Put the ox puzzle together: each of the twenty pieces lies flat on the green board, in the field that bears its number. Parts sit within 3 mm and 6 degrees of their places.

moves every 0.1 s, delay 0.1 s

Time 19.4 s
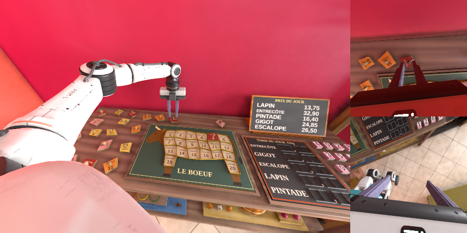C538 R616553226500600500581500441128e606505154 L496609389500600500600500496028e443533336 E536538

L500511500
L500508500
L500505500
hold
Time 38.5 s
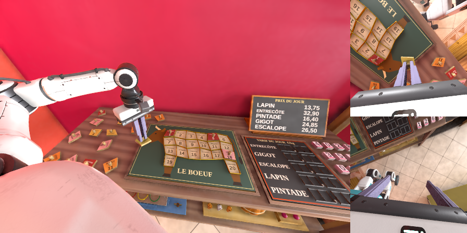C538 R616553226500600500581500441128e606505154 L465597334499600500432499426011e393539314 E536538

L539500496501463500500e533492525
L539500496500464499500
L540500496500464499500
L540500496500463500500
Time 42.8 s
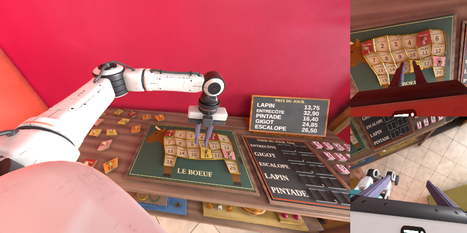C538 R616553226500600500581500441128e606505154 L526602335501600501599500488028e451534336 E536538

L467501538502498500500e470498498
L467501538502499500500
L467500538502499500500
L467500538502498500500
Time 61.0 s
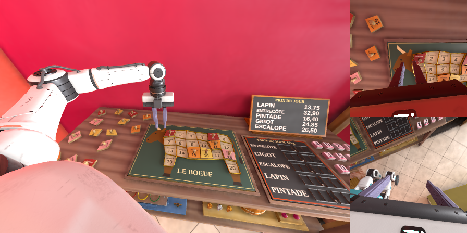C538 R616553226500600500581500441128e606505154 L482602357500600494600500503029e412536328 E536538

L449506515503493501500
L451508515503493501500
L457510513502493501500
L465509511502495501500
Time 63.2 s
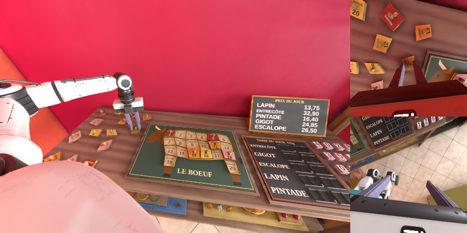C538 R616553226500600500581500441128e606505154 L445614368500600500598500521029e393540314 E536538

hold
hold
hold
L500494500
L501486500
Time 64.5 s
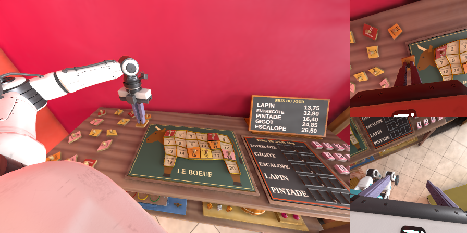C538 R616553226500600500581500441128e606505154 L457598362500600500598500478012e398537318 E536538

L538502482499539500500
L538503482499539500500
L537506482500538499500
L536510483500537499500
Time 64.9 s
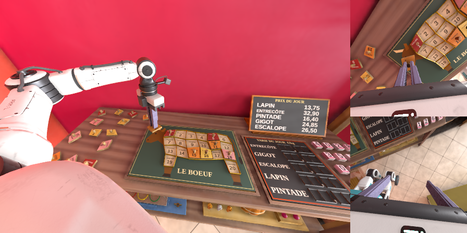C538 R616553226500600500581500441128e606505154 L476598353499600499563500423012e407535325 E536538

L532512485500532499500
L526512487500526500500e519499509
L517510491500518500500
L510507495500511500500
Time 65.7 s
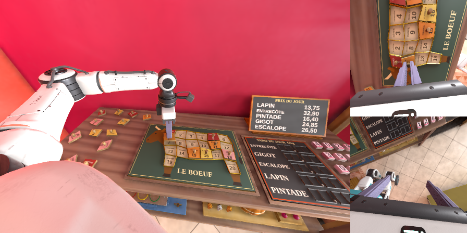C538 R616553226500600500581500441128e606505154 L492604345500600499509499400012e419536331 E536538

L500506500
L499511499
L499512499
L500510500
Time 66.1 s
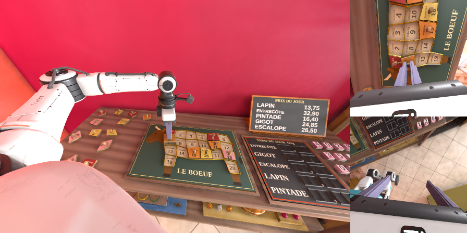C538 R616553226500600500581500441128e606505154 L492606345500600499510499400012e419537331 E536538

L500508500
L500506500
hold
L500501500501500500517
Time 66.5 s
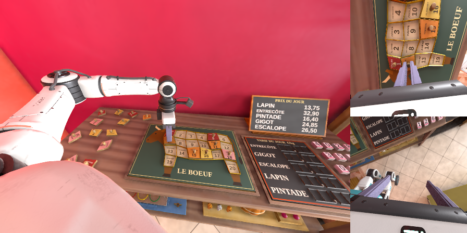C538 R616553226500600500581500441128e606505154 L492611345500600499510499400012e419538331 E536538

hold
hold
L500500500
hold
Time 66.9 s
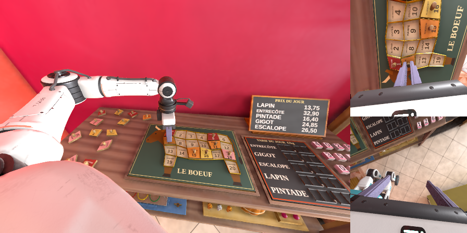C538 R616553226500600500581500441128e606505154 L492611345500600500510500400012e419538331 E536538

hold
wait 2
L500496501
L499491502500499500500
L496485506500495500500
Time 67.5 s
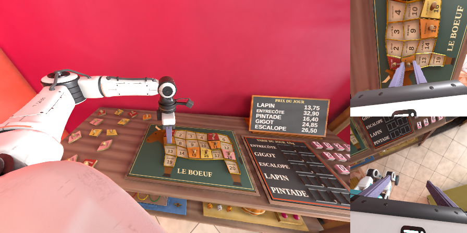C538 R616553226500600500581500441128e606505154 L492611345500600500510500400029e419538331 E536538

L491483512500491500500
L485485520500487499500
L479488528500482498500
L475494534501477498500
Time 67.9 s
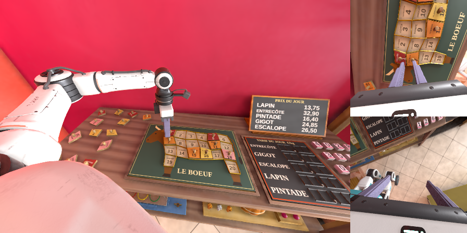C538 R616553226500600500581500441128e606505154 L488604351501600500522500402029e416537330 E536538

L473499537501475499500e489497494
L472500538501475499500
L472500538502475499500
L472502538502474499500
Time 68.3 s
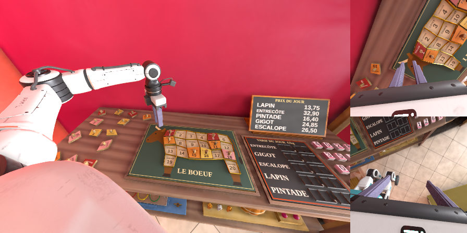C538 R616553226500600500581500441128e606505154 L477602366503600501555499417029e410536327 E536538

L472504538502474499500
L472506538502475499500
L473508537502476499500
L476509532502478500500
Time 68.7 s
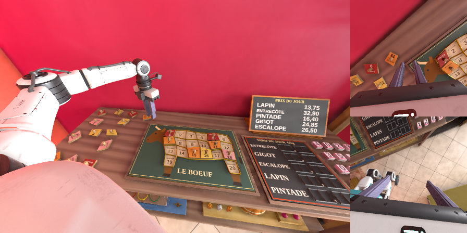C538 R616553226500600500581500441128e606505154 L465603383504600504583499444029e409537326 E536538

L481509526502482500500
L488507518502488500500
L493504511501493500500
L497502505
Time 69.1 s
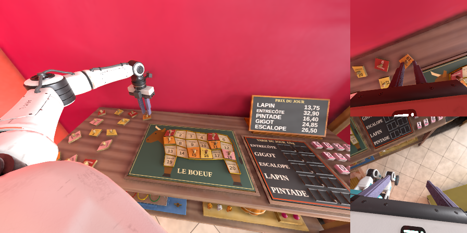C538 R616553226500600500581500441128e606505154 L456607393503600507594499467029e411539327 E536538

L499501501
hold
hold
L500505500501500501500
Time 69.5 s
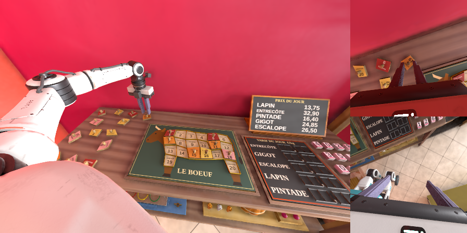C538 R616553226500600500581500441128e606505154 L455608395503600507596500471029e412539328 E536538

L499509501
L499512501
L500511501e501500501
L500508500e500499500
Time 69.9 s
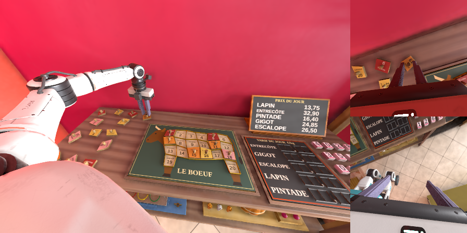C538 R616553226500600500581500441128e606505154 L455611396502600508596501471029e412540328 E536538

L500504499e499500500
L500502499
hold
L500500500
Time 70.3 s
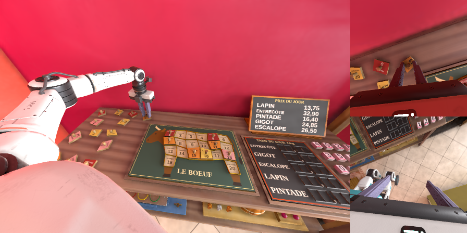C538 R616553226500600500581500441128e606506154 L455614395502600508596501471029e412540328 E536538

L500500500500500500472
hold
hold
hold
hold
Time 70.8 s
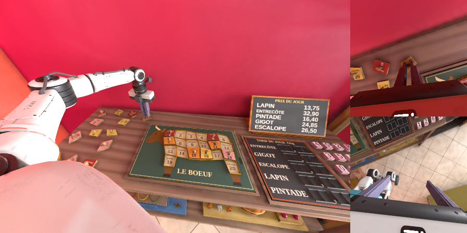C538 R616553226500600500581500441128e606506154 L455614395502600508596501471012e412540328 E536538

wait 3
L500494500
L500487500
L502478496500503500500
L505473490500508500500
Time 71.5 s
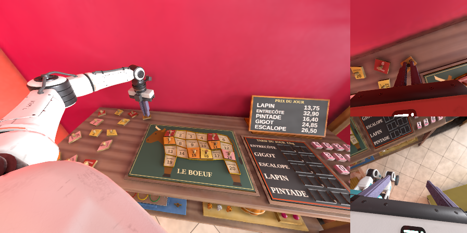C538 R616553226500600500581500441128e606505154 L455611395502600508596501470011e412539328 E536538

L510472481500515500500
L514475472499521500500
L518484463499527500500
L522492457499531500500
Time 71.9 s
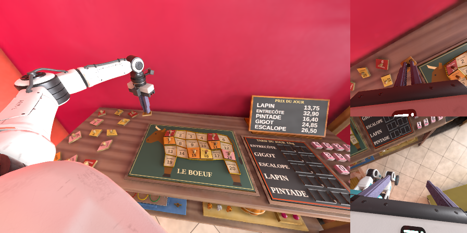C538 R616553226500600500581500441128e606505154 L459600388504600508587501451011e408537325 E536538

L523497455499533500500
L523500455499534500500e492498494
L523501454499534500500
L524500454499533499500
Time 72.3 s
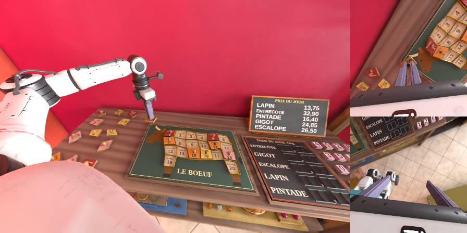C538 R616553226500600500581500441128e606505154 L469598369506600506554501416011e403537322 E536538

L523500454499533499500
L523501455499534500500
L523501455499534500500
L523502454499534500500
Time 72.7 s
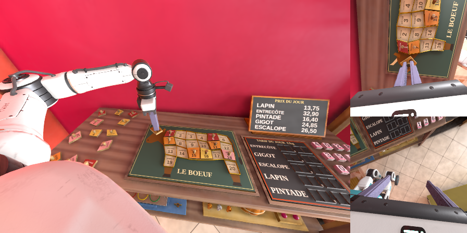C538 R616554226500600500581500441128e606506154 L479598349508600502506501400011e403537322 E536538

L523505455499533500500e512496508
L523509456499532500500
L519511462499528500500
L515511469499523499500
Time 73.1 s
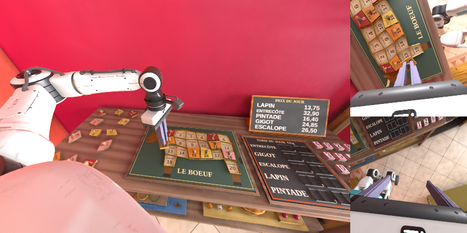C538 R616553226500600500581500441128e606505154 L489599329507600497457501410011e409535326 E536538

L510509479500515499500
L507507488500509499500
L503504495
hold
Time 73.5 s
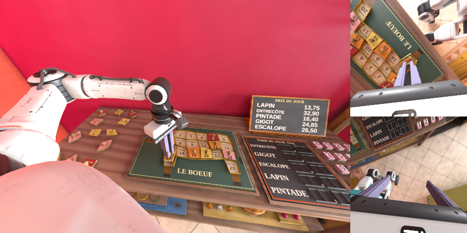C538 R616553226500600500581500441128e606505154 L494603319507600495436501424011e414537329 E536538

L500500500500500500500
hold
L500501500
L500506500
L500511499
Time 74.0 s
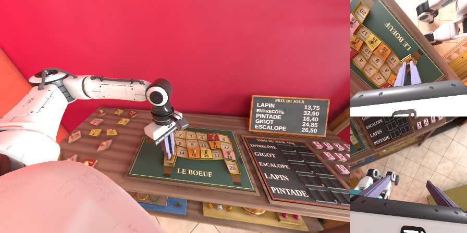C538 R616553226500600500581500441128e606505154 L494604319507600495435501424011e414537329 E536538

L500512500
L500510500
L500508500
L500506500
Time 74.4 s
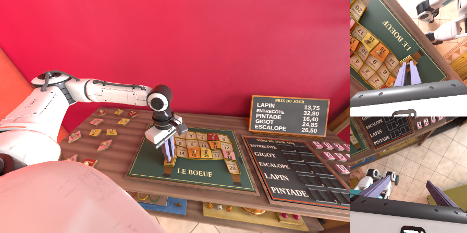C538 R616553226500600500581500441128e606505154 L494608319507600495435500424011e414538329 E536538

hold
L500501500500500500517
hold
hold
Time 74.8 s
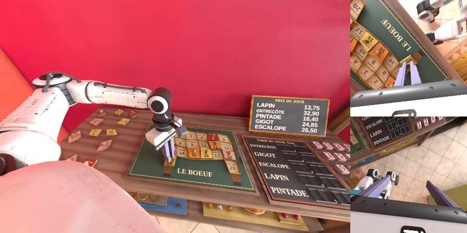C538 R616553226500600500581500441128e606505154 L494610319507600495435501424011e414539329 E536538

hold
hold
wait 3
L500496500
L498491501500501500500
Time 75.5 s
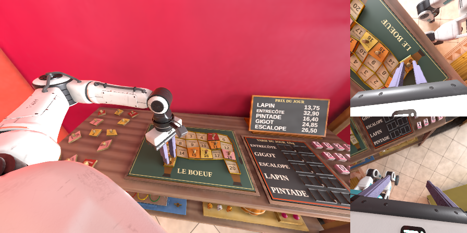C538 R616553226500600500581500441128e606505154 L494610319507600495435501424028e414539329 E536538

L492486502500503500500
L483484504500504500500
L472485508500507500500
L462489511500510501500
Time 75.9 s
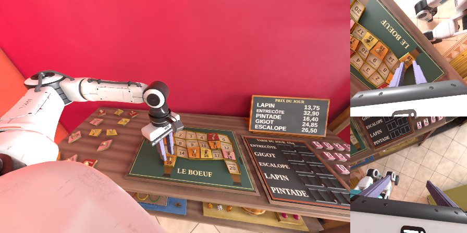C538 R616553226500600500581500441128e606505154 L490605320507600495432501427028e410538327 E536538

L455494512500513501500
L451498514500514500500
L448500514500515500500
L448501514500515501500
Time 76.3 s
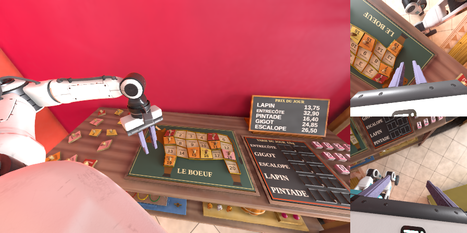C538 R616553226500600500581500441128e606505154 L472602325506600493420501440028e394539315 E536538

L448501514500515501500
L449500515500515501500e478505466
Re500501500 L448501514500515501500e482507469
L449503514500515501500e486507472
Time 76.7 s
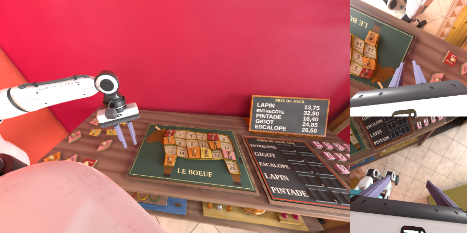C538 R616553226500600500581500441128e606505154 L449602331504600492409501459028e381540299 E536538

L449506515500514501500
L450509514500514501500
L456509512500513501500
L465508510501511501500
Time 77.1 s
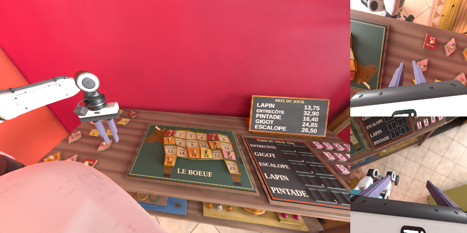C538 R616553226500600500581500441128e606505154 L427604337502600491402500479028e376543287 E536538

L476506507501507501500
L486505504500504501500
L494503502
hold
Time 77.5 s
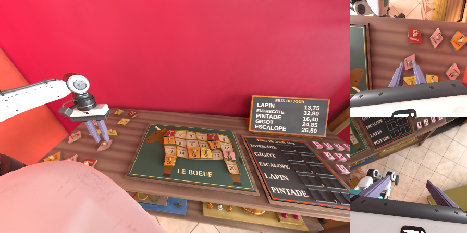C538 R616553226500600500581500441128e606505154 L415607340501600491400500491028e374542283 E536538

hold
hold
hold
L500504500
L499509500500500499500
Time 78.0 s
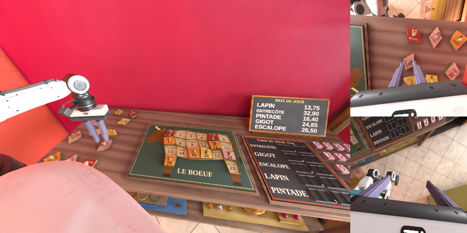C538 R616553226500600500581500441128e606505154 L415608340500600491400499491028e374542283 E536538

L499512500e499503497
L499512500e499505497
L500508500e499502498
L500504500
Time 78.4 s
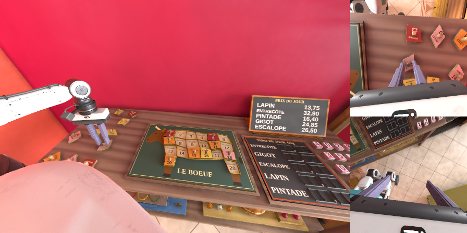C538 R616553226500600500581500441128e606505154 L415613340501600491400500491028e374543283 E536538

L501502500
hold
hold
L500500500500500500472
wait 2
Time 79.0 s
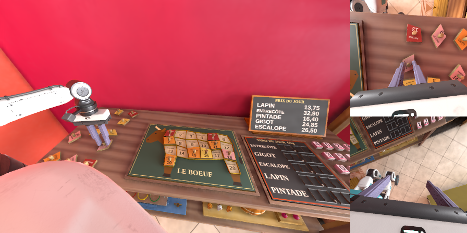C538 R616553226500600500581500441128e606505154 L415613340501600491400500491028e374543283 E536538

hold
hold
hold
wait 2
L500494500
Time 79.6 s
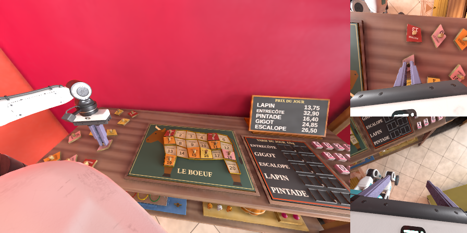C538 R616553226500600500581500441128e606505154 L415613340501600491400500491012e374543283 E536538

L501487500
L505478500500499500500
L512473500500497500500
L523472501500495500500
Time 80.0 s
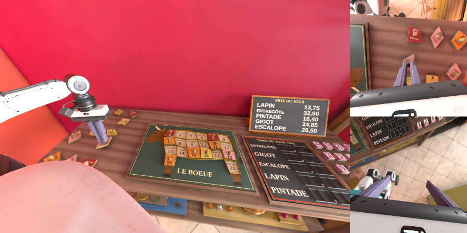C538 R616553226500600500581500441128e606505154 L416608340501600491400500490012e374543283 E536538

L533475502500492500500
L543484502500490500500
L549493503500488500500
L552498503500487500500
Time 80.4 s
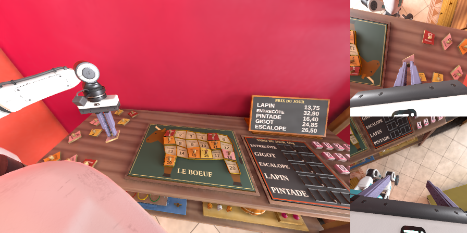C538 R616553226500600500581500441128e606505154 L432597341502600492403500477012e378542292 E536538

L553499503500487499500
L553500503500487499500
L552500503500487499500
L552500503500487499500
